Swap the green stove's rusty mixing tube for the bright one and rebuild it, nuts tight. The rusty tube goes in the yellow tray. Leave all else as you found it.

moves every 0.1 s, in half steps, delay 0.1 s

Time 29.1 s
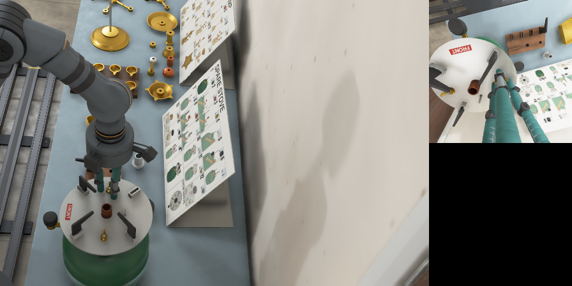C549 R483781445500600500447500584027e437670443

R500500500500500500482
hold
hold
hold
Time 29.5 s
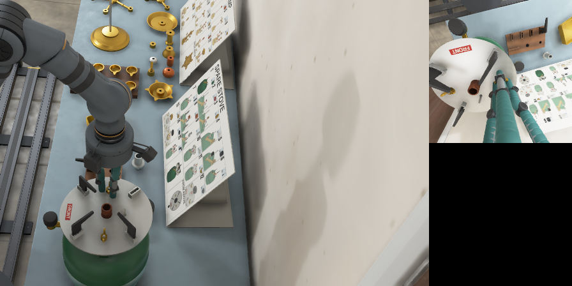C549 R483781445500600500447500585018e437670443

hold
hold
hold
hold
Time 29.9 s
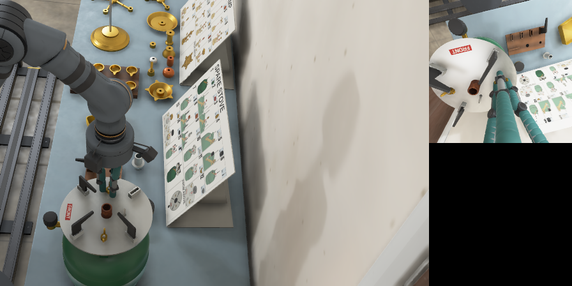C549 R483781445499600500447499585016e437670443

R500500500500492498500
R500500500500454498500
R500498500500414498500
R500498500500396498500
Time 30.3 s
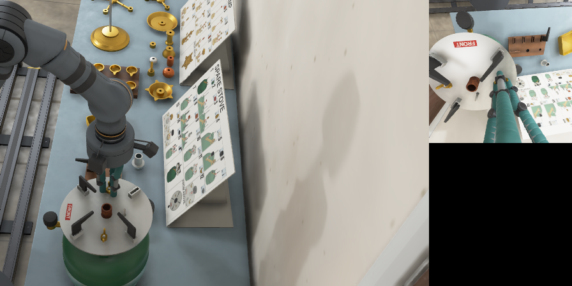C549 R483781445499600500428499569016e437670443

R500498500499392496500
R500498500501392496500
R500498500501394498500
R500498500500394498500
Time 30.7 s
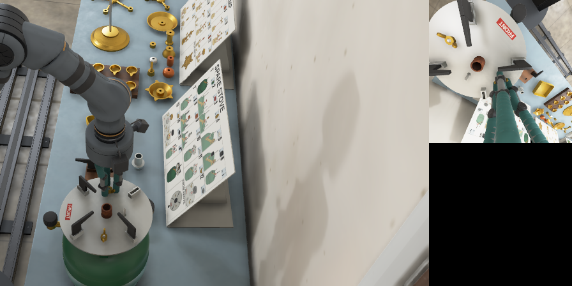C549 R483781446499600500401499484016e437670440

R500498500501392498500
R500498500502392500500
R500498500502394500500
R500498500502394500500
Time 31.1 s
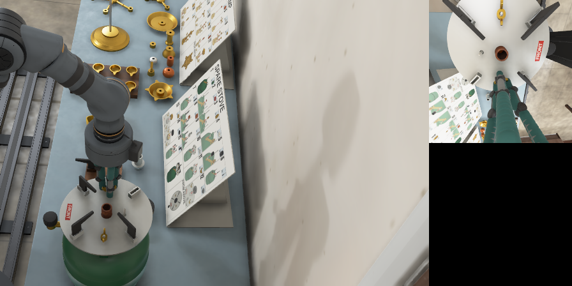C549 R482781445500600499445499416016e437670437

R500498500500394500500
R500498500500394500500
R500498500500394500500
R500498500500392500500
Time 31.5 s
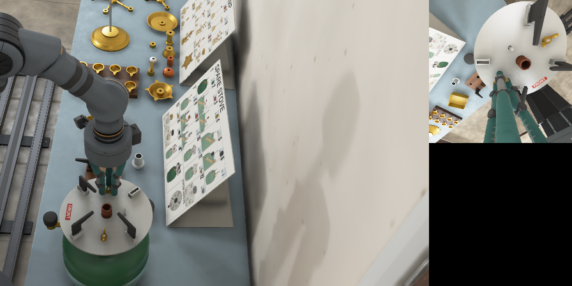C549 R482781445500600500523500403016e436670435

R500498500500392500500
R500498500500392500500
R500498500498392500500
R500498500498394500500
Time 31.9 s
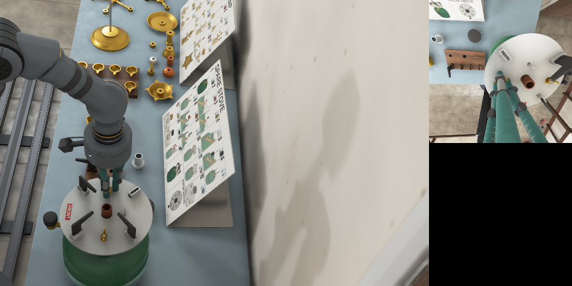C549 R482781445500600500582500443016e436671433

R502498500498394500500
R502498500498394499500
R502498500498394499500
R502498500498392499500
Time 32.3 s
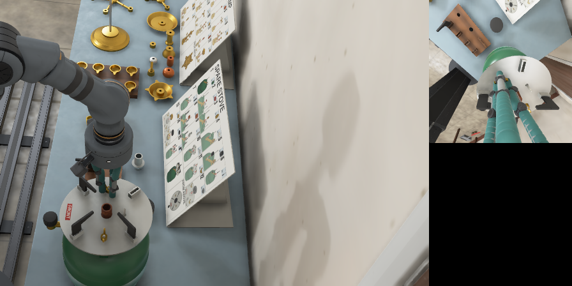C549 R483781445500600501595500530016e437672431

R502498500498392499500
R502498500497394497500
R502498500499402496500
R502498500500440498500
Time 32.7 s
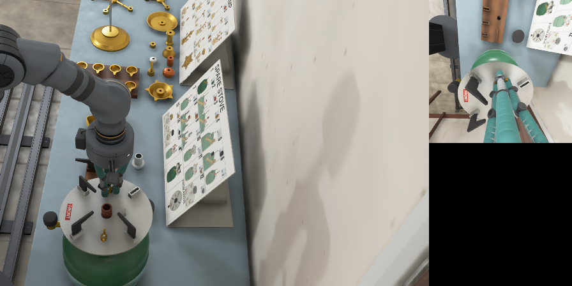C549 R483781445499600501544500590016e437673430

R500498500500480498500
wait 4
R500496500
hold
hold
R500496500500500498511
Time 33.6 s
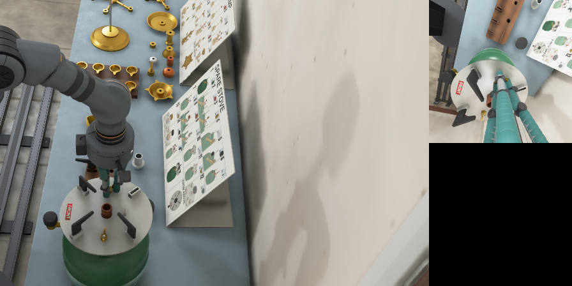C549 R483781445499600501536500593016e437673430

hold
hold
hold
hold
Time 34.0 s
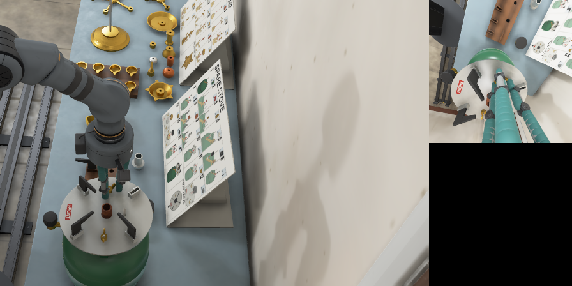C549 R483780445500600500536500593027e436672430

hold
R498488500
R498470500
R498468500500526500500
R498484500500572500500
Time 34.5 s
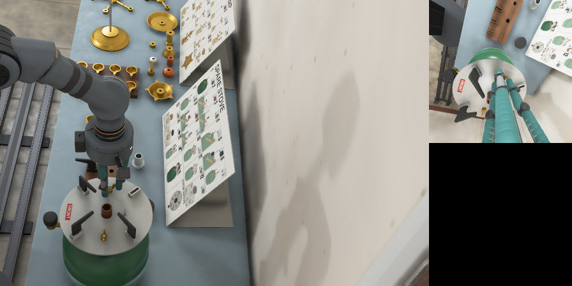C549 R483777445500600500536500593027e435672430

R500496500500602502500
R502500501500612502500
R502500500500614502500
R500500500500612500500
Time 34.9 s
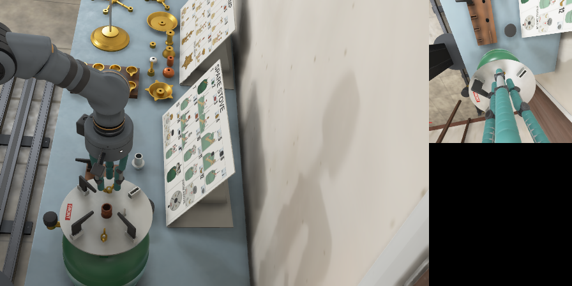C549 R483775445500600500592500539027e434670431

R498500500500614500500
R500502500500614500500
R500502500500614502500e502500501
R500500500502614501500
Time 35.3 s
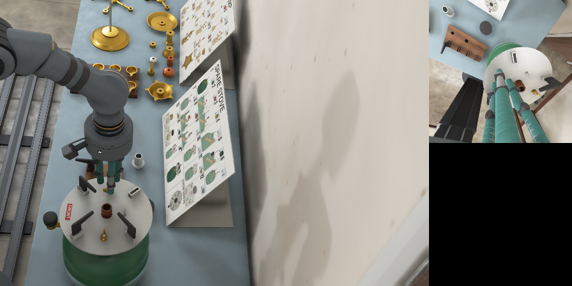C549 R483775445500600500589500455027e434670432

R500500498502612500500
R498500500500612500500
R500500502500612500500
R500500502500614500500
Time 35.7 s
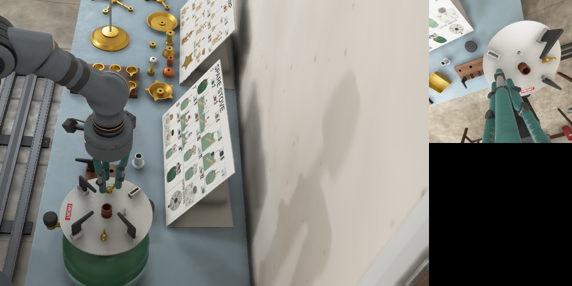C549 R483775445500600500523500403027e433669434

R500500500502614501500
R500500500502614500500
R500500500500612500500
R500500500500614502500
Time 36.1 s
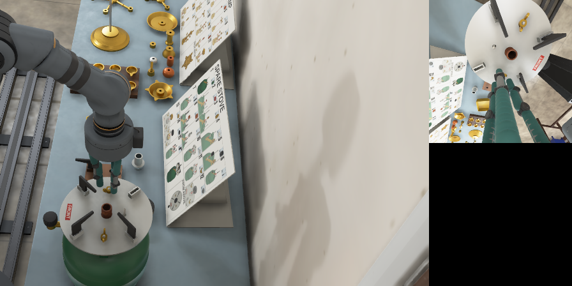C549 R483775445500600500449501414027e433669436

R500500500500614502500
R500500500500614500500
R500500500500612500500
R498500500500614500500
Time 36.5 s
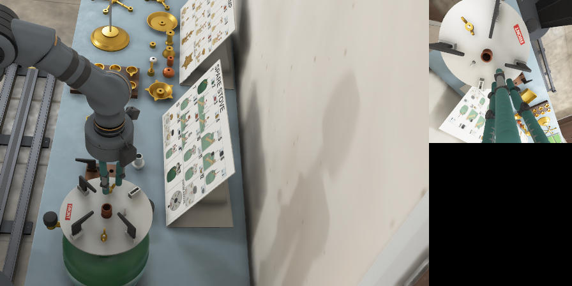C549 R483775445500600501400500495027e433668440

R498500500500612500500e499498511
R500500500500612500500
R500510500500588500500
R499530502500540500500
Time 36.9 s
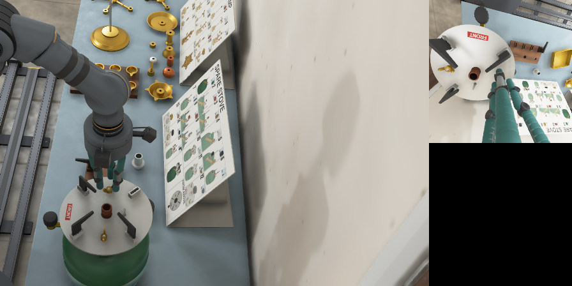C549 R483776445501600501430500571027e433668443

R499532502
R500516500
R500502500500500500500
hold
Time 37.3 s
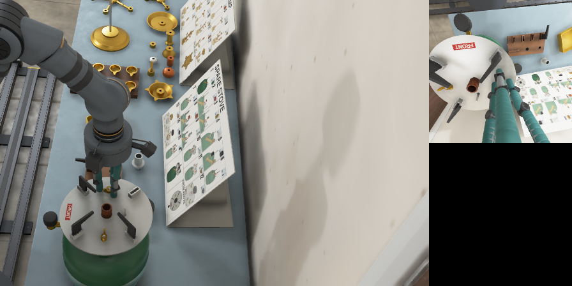C549 R482781446500600500437500578027e436669443

R500500500
hold
hold
R500502498
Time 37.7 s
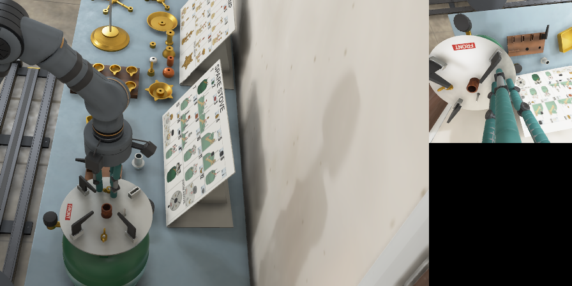C549 R482780446500600500437500578027e436669443

R502502500
hold
R500500500
hold
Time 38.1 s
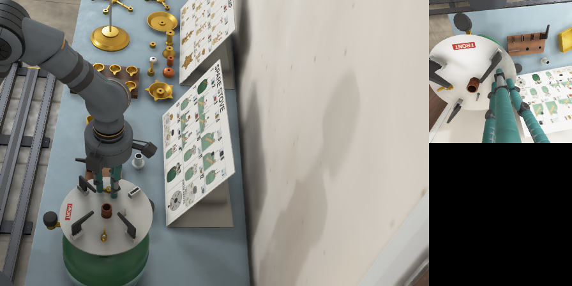C549 R483781446500600500437500578027e436669443

R500500500500500500482
hold
hold
hold
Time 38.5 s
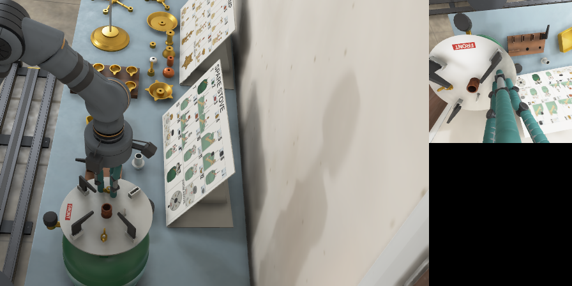C549 R483781446500600500437500578018e436669443

hold
hold
hold
hold
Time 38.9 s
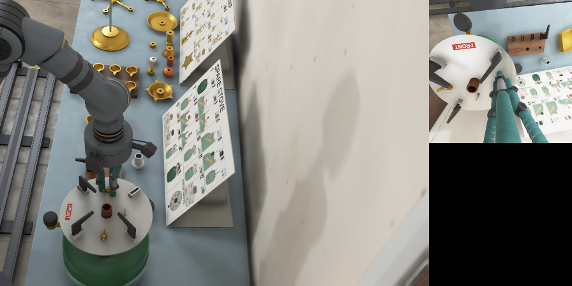C549 R483781446500600500437500578016e436669443

R500500500500492500500
R500500498500452500500
R500500498500408500500
R500500498498390500500
